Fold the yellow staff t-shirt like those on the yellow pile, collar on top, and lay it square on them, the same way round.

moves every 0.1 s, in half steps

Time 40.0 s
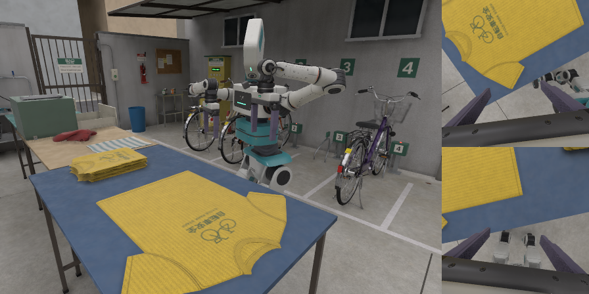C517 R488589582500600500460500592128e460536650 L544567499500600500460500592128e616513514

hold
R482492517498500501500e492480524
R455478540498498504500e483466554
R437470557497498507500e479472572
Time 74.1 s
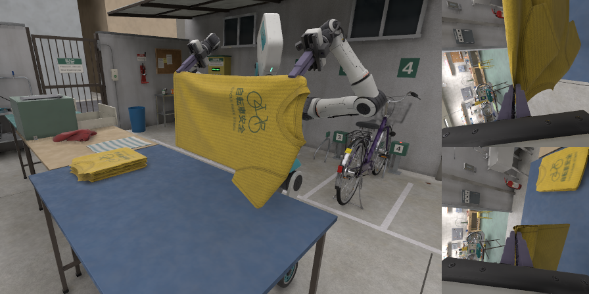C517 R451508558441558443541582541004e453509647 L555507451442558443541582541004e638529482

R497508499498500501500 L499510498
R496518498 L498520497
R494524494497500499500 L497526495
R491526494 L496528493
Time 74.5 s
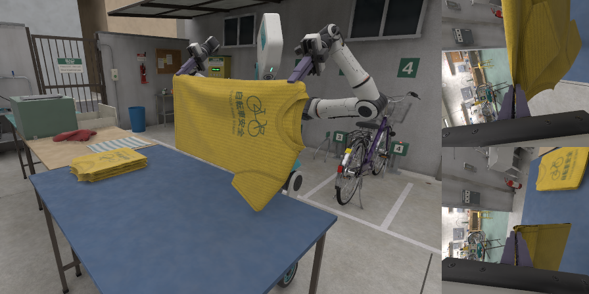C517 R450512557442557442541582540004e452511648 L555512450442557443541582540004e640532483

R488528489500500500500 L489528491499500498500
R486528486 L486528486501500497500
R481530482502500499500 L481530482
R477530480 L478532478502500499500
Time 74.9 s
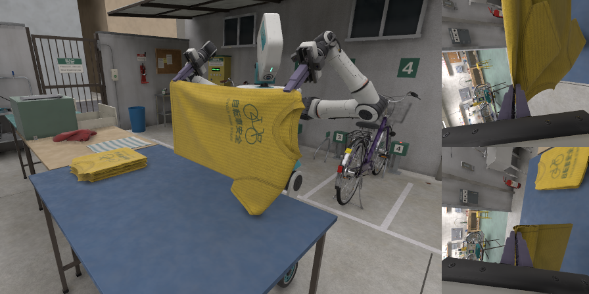C517 R446518553442558443542581541004e450514648 L551518447442559443542581541004e641534483

R476532478502500499500 L477532477
R477534477 L477534477
R476536475502500499500 L476536475500500500500
R476536475 L476536475
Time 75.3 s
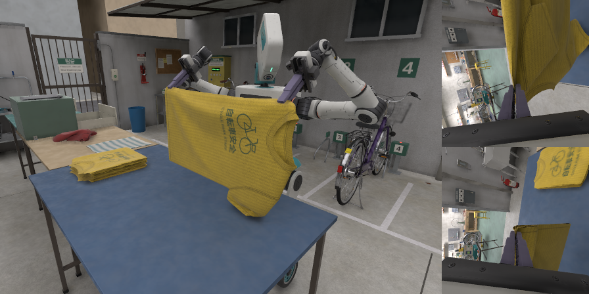C517 R441526548443560444543580542004e448518646 L546526441443560444543580542004e640536482

R473538475 L473538475502500499500
R472538473 L474538472
R471538471500500500500 L472538473
R471540471e496512493 L471540471e493502497
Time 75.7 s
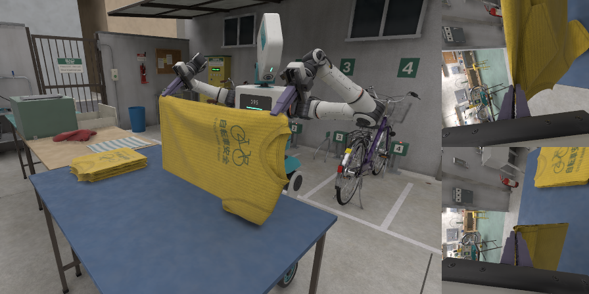C517 R435534543443560444543580542004e446522644 L540534436443561444543579543004e638538481

R471540474500500500500 L471540471499500498500
R471540474 L474538472
R471540471501500497500 L471542471500500500500
R471540471 L471540471
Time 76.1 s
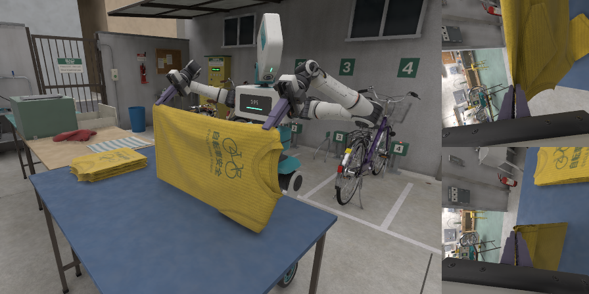C517 R428544535444561444544579543004e445525642 L533544429444561445544579543004e636539479

R471540471 L473540470502500499500
R472540473500500500500 L474540472
R471540474 L472540473
R472540473502500499500 L472538473500498500500
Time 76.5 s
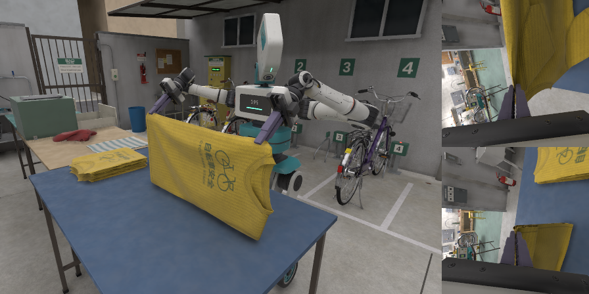C517 R422552530444562445545578543004e444529638 L527552423444562445545578543004e631541478

R473538475 L473538475
R473536475 L475538473501500497500
R474534476500500500500 L476536475
R474534476502500499500 L477534477
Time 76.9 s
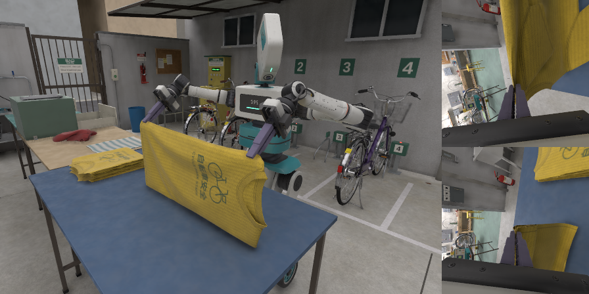C517 R416561524445563446545577544004e443533634 L521562417445564446546577544004e626543476

R478532478 L478532478500500500500
R478530478 L478530478502500499500
R479528480500500500500 L481528479
R481526482502500499500 L482526481
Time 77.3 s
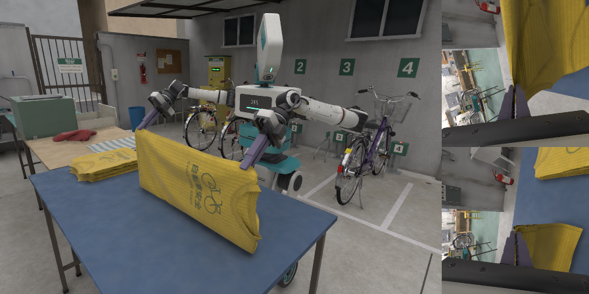C517 R411568519445564446546577545004e443535630 L516568412446565447547576545004e621545474

R483524485 L484524484500498500500
R486522486 L486522486e481500496
R487518487500500500500 L487518487499500498500e483498497
R489514491 L491514489e486502497
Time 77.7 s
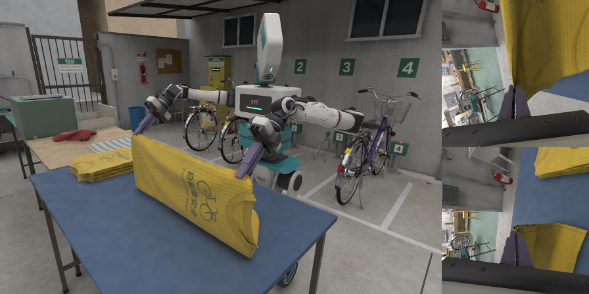C517 R408573516446565447547576545004e443537627 L513573409447566447547575546004e617546474

R494508494 L496508493500500500500e492502498
Le497498499
hold
hold
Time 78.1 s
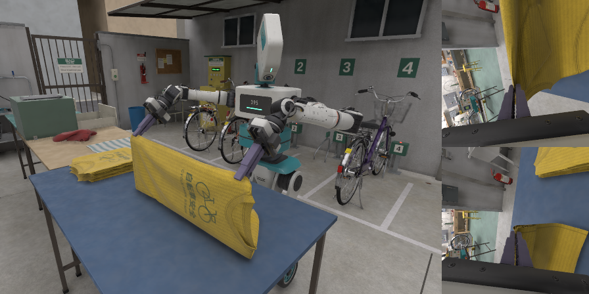C517 R407573515446565447546576545004e443538626 L512574409446566447547575546004e616546473

hold
L500500500
hold
hold
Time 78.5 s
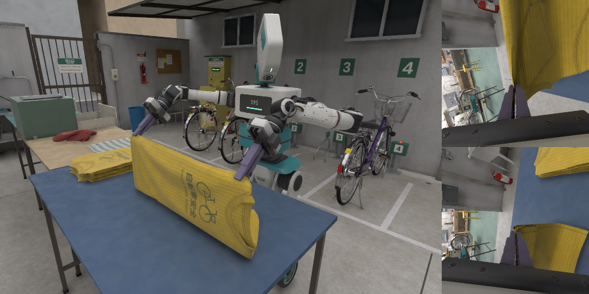C517 R407573515446565447546576545004e443538626 L512574409446566447547575546004e616546473

hold
hold
hold
hold
hold
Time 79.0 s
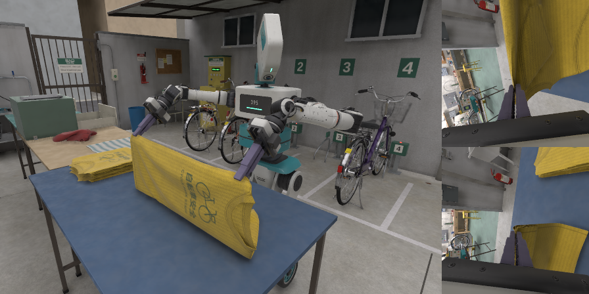C517 R407573515446565447546576545004e443538626 L512574409446566447547575546004e616546473

hold
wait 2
R507504507502500499500 L506502506500500500500
R514506514503500498500e499494510 L511504512502500499500
R517508518503500498500e499492510 L516506516
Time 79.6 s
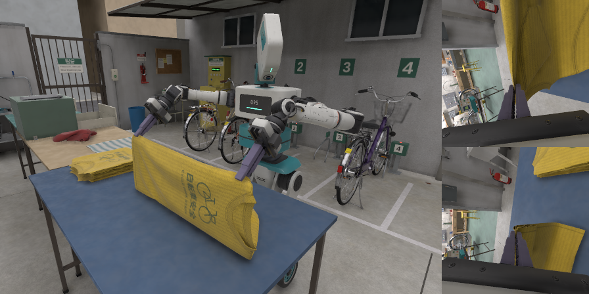C517 R409574516446566447547575546004e443538627 L513574410447566447547575546004e617546474

R517510518 L517510518502500499500
R518516519501502497500 L519516518
R518520519 L518518519502500499500
R519522521502500499500 L519520518502500499500
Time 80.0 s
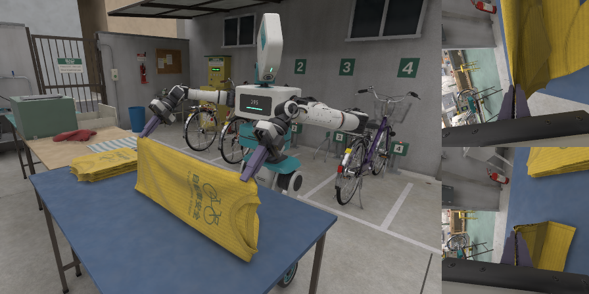C517 R413577521447567448549574546004e442538630 L517577414447567448548574547004e622547475

R521526520503500498500 L521526520
R523528520503500498500 L522530522502500499500
R522530522 L522530522503500498500
R521532524502500499500 L524530522502500496500
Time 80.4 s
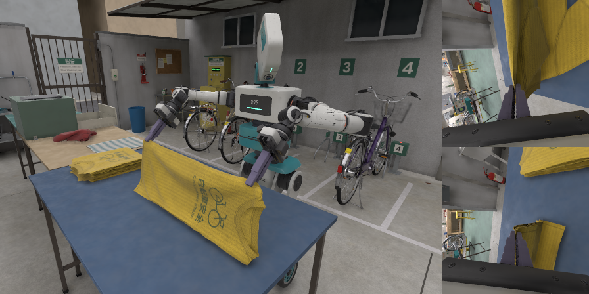C517 R418583525448569449549573548004e442540634 L522584419448568449549573548004e628548476

R524534525502500496500 L524532522502500496500
R526532524504500495500 L524534525503500498500
R526534524 L524534525503500498500
R524534525503500498500 L526534524502500496500
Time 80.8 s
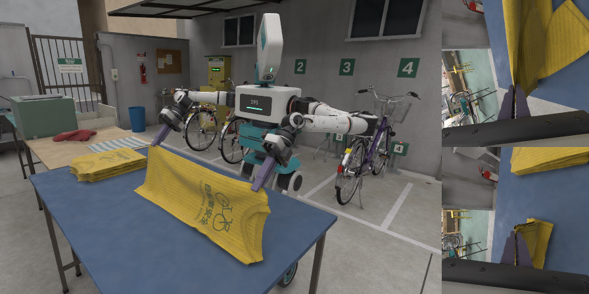C517 R423591530450571451551571549004e442543638 L527591424449570450550571550004e634550478

R524534525503500498500 L526534524502500496500
R524534525503500498500 L526534524503500498500
R526534524502500496500 L524536525505500497500
R524534522502500496500 L526534524
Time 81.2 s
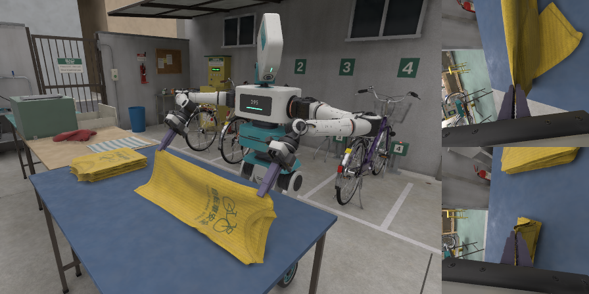C517 R429598536451573452552569551004e442546641 L533599429451573452552569551004e639551481

R523534523505500497500e501504509 L523532523502500496500
R523532523e500504507 L523532523
R522530522503500498500e499506510 L523532520503500498500
R522530522 L522530522
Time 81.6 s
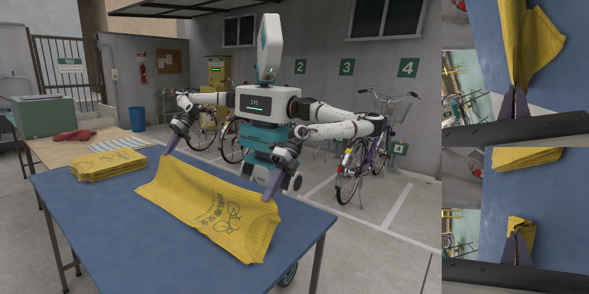C517 R434605541453575454553566552004e442547643 L538606434452574453553567552004e643551483

R521528520502500496500 L521528520503500498500
R518528519 L519526518
R517526518 L516524516
R517522515502500499500 L514522514501500497500
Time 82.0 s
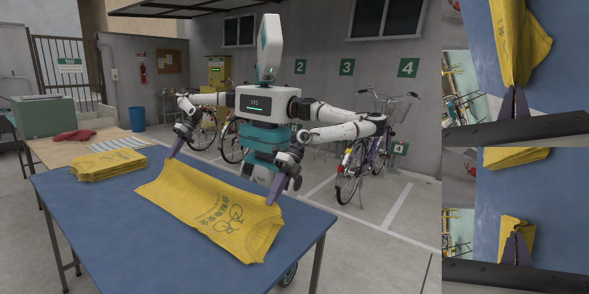C517 R438612545454576454554565553004e442550645 L542612438453575454553566553004e647551485

R513520513 L514520514
R511516512502500499500 L513518513502500499500
R509514511 L511514509502500499500
R506508506 L506508506
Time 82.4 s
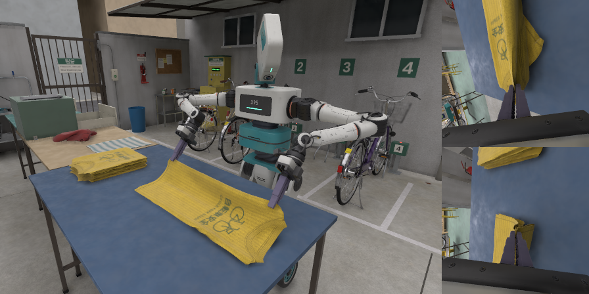C517 R441615548454577455555564554004e442551646 L545616441454576455554564554004e649551486

hold
R500500500
hold
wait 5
R503504505 L505504504
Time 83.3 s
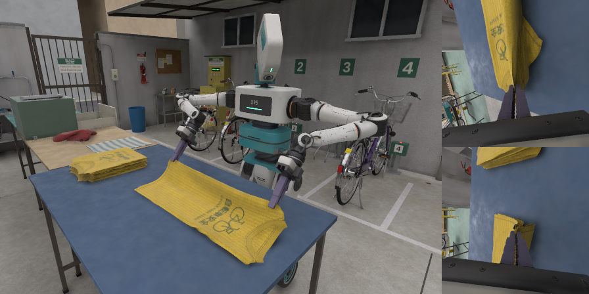C517 R441616548454577455555564554004e443551646 L545616441454577455555564554004e649551487

R507510510 L508508509
R509512513 L512510511
R512512514 L514510510
R513514513 L516514513
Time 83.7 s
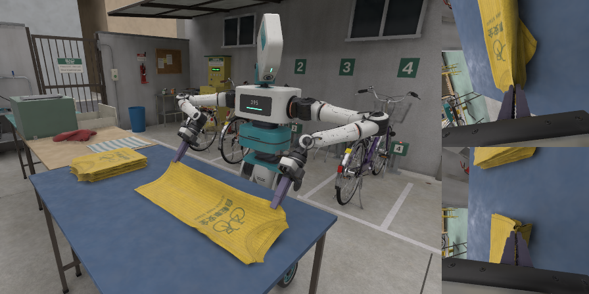C517 R443618551454577455555564554004e443553648 L548618444454576455554564554004e651551488

R516514513 L516516516
R516516516502500499500 L516516516502500499500
R517518518503500498500 L517516515502500496500
R517520518503500498500 L518518517504500495500
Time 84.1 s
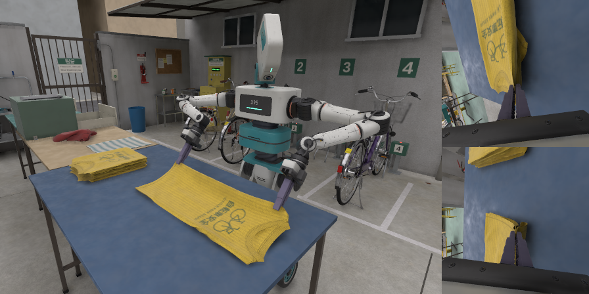C517 R447622554455578456555563554004e443554649 L551622447455578456556563554004e653550490

R517520518505500497500 L518520517
R517520518 L518522517503500498500
R518520517502500496500 L518522517502500496500
R517520515502500496500 L516520516502500496500
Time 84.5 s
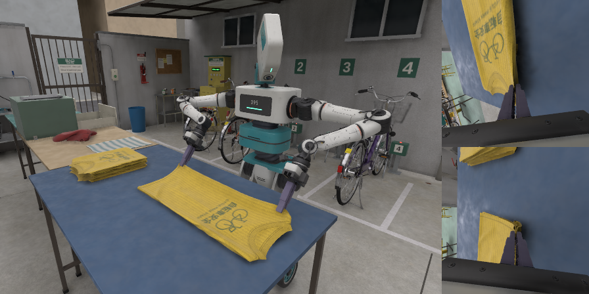C517 R450626557457579457557561556004e444556650 L555626450457579457557561555004e655550491

R516522516 L516520516503500498500
R516522516503500498500e500502500 L514520514503500498500
R514518514503500498500 L514518514502500496500
R512516511 L513518513502500496500
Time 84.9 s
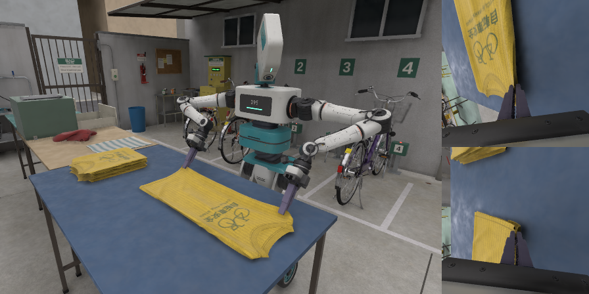C517 R454631561458581459558559557004e444557651 L558631454458581459558558557004e656549492

R512516511503500498500 L512516511
R511512509 L511514509502500499500
R508510509 L508510509
R504506507 L506506506502500499500
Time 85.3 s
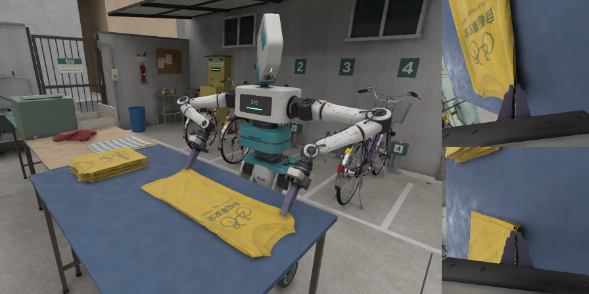C517 R456633563459582460558557558004e444559651 L560633456459582460558558557004e657549493

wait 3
R500500500
hold
R500500500499500498514 L500500500500500500514
hold
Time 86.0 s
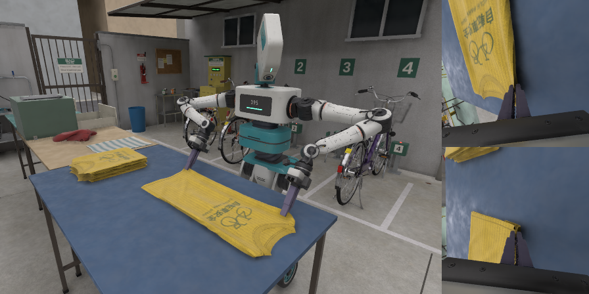C517 R456633563459582460558557557004e444559651 L561634456459582460559557557004e657549493

L500500500
hold
hold
hold
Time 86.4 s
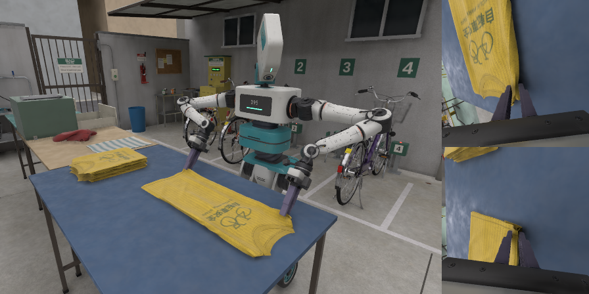C517 R456634563459582460559557557018e444559652 L561634456459582460559557557018e657549493

R500500500501500502512 L500500500500500500511
hold
hold
hold
L501500502
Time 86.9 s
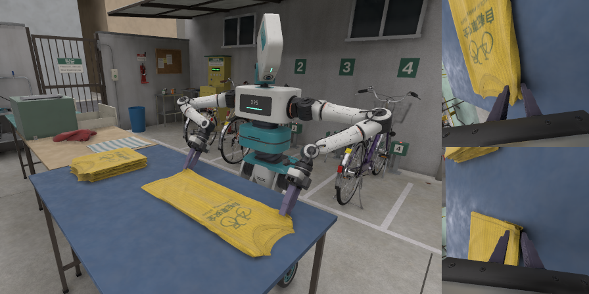C517 R456634563459582460558557558030e444559651 L561634456459582460559557557029e657549493

R505498504 L503498505
R510494508499500498504 L508494509500500500505
R514490514 L514488514
R517482518502502499508 L518482517502500499509
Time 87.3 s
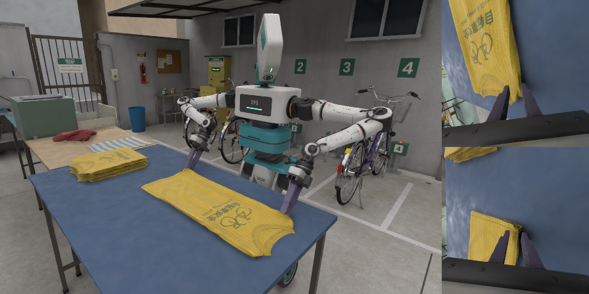C517 R458632565460582459559557557030e444559653 L563632458459582460559557557029e659548495

R517472518508502494500 L518474517506500494500
R514464514512500489504 L514464514509498489513
R509454511514496486500 L508452509516496487500
R506452506516494487500 L504452507517494489500
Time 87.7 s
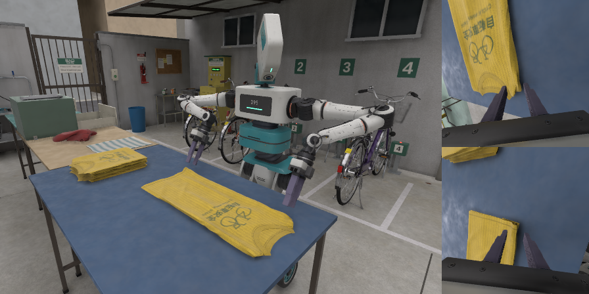C517 R461624568466588466562548562042e444553654 L566624461465587465561549562042e661546497

R503470501510496493500 L502470503512496492500
hold
hold
R500500500500500500500
hold
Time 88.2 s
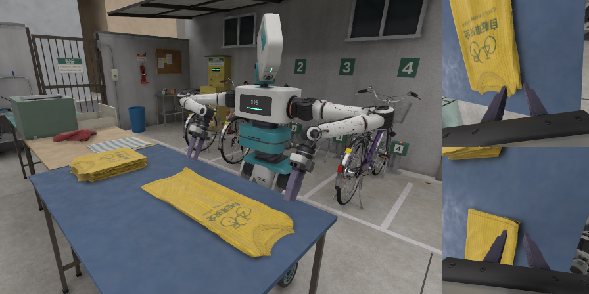C517 R461621568469590469562544565042e444551653 L566620461469590469562544566042e660546496

hold
R494498484504490499503 L478500522503490501503
R492498470507480500505e494484477 L458498542507482500505
R490498463508478497500e496484472 L449498546508478497500
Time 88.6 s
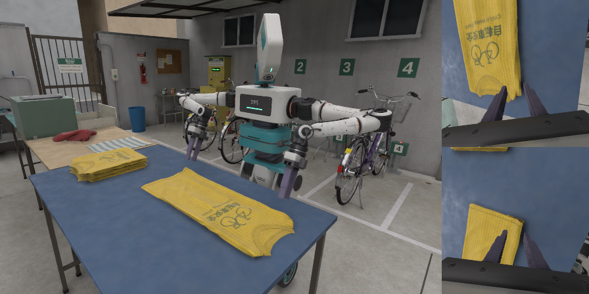C517 R461620565471591470557542571042e443549650 L562620466471591470557542571042e656548492

R490498463508478497507 L452498547508478497507e432522449
R490498463509478499500 L452496547509478499500
R490496463509476499503 L452496547509478499503
R491498465509476499500 L451500549511478498500
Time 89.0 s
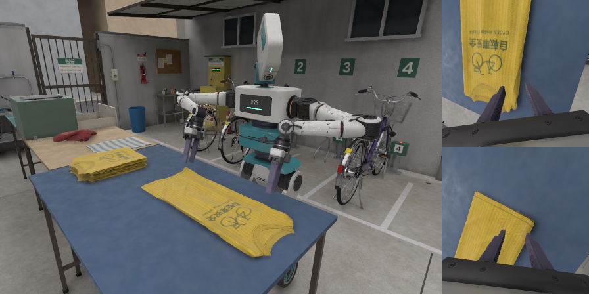C517 R458620556479594472543534584052e442547644 L550620478478593471543535583052e640553481

R491498465509478499500 L450498548511478498500
R490496463508478497500 L452496547509476499500
R490496463508478497505 L453498548509476499505
R491498465507478500500 L451498549509478499500
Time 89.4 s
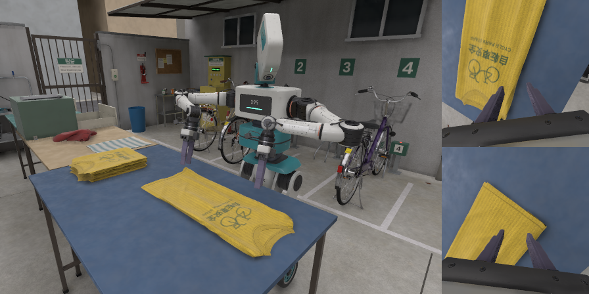C517 R456619548485596475528528592057e442546636 L539619488484595475527529592057e621557475

R489498466507478500500 L450498548509478499500e413508489
R489498466509478499500 L450498548509478499500
R491496465509478499504 L450496548509478499504
R491496465509478499500 L451496549509478499500
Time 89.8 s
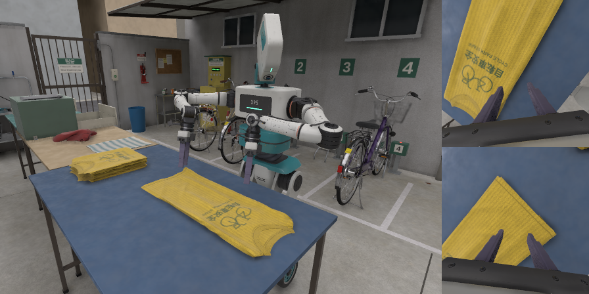C517 R454619541489597479514522596061e442545627 L529619498489597478514523596061e601560474

R489498466508478497503 L451498549509478499503
R489498466508478497500 L450498548509478499500
R489498466507476500500 L451498549509478499500
R488498465507476500500 L451498549509478499500
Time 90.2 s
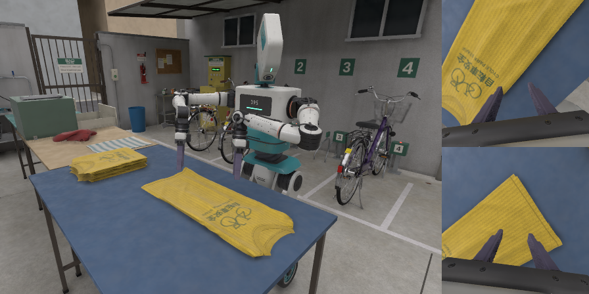C517 R451618533494599485495515599064e444545618 L517618510494599484495516599064e584562477

R489498466509478499505 L451498549510478501504e437492521
R489496466509478499500 L450496548510478501500e441484520
R489496466507478500500 L450496548509478499503e441498527
R489496466507478500500 L451496549509478499500e442506532
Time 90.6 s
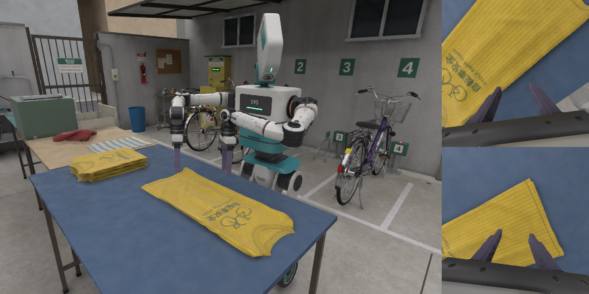C517 R449617525497600491478509597069e447545608 L506617521498600490478509597071e569561482

R488498465509478499505 L451498549509478499500
R488498465509478499500 L450498548509480499500
R488496465509478499500 L450496548508478502505
R489498466507478500500 L451496549508478502500
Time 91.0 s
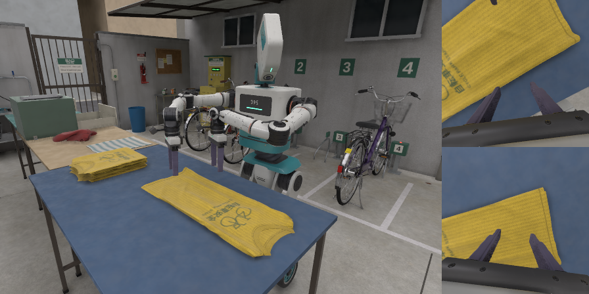C517 R447617517500600498462502592074e453545595 L495616532499600497461503592076e557562490

R491498468507478500500 L453496546509480499500
R492498481 L471498529504488499500
R496498493501496502503 L489500509501496502500
hold
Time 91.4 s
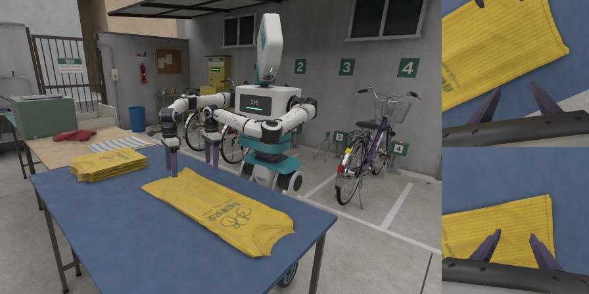C517 R445616514500600501454500589074e458546588 L490616537500600499454501589076e551562496

hold
R500500500
R500500500500500500503
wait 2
B500500501
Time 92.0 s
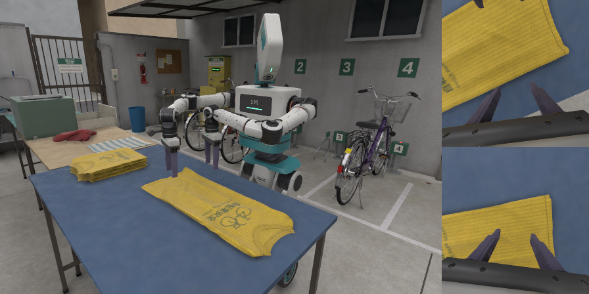C517 R445616514500600501454499589077e458546588 L490616537500600500455500589076e552562496

B502500510
B507500526
B511500543
R502502496500500500500 L502502496 B514501555
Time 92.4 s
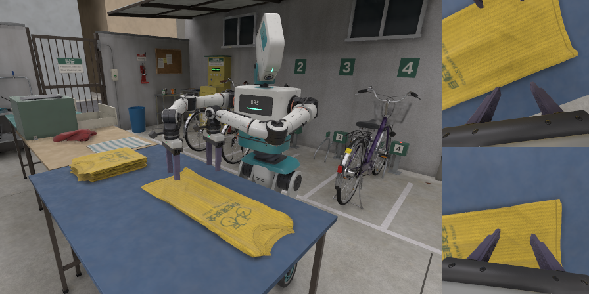C517 R450616503500600500448500585077e458546578 L493616529500600499448500586076e558562493

B515501561
B515501561
R499500498 B514501555
B511500543
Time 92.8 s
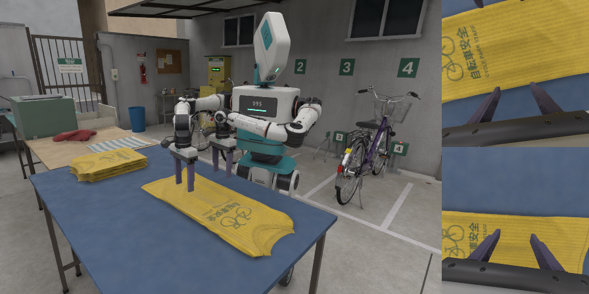C517 R466616477500600500433500574077e460546552 L504616511500600500434500575076e574562487

B506500526
R498498504 B502500509
R496498505 L498498504
hold
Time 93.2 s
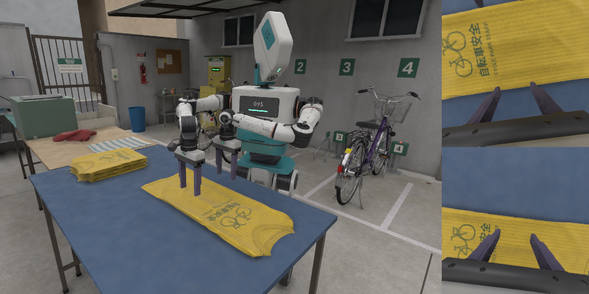C517 R471616472500600500430499571077e461546546 L507616507500600500430500571076e578562486

hold
hold
R500510500 L500510500
R500524500 L499524498
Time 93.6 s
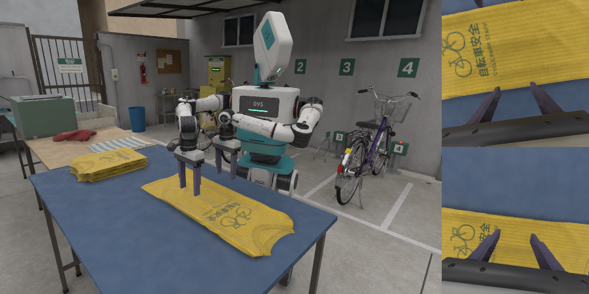C517 R471616472500600500430500571077e461546546 L507616507500600499430500572076e578563486

R501540497 L501540497
R502550496 L501550494
R502556496 L501554494
R502554496 L501552494
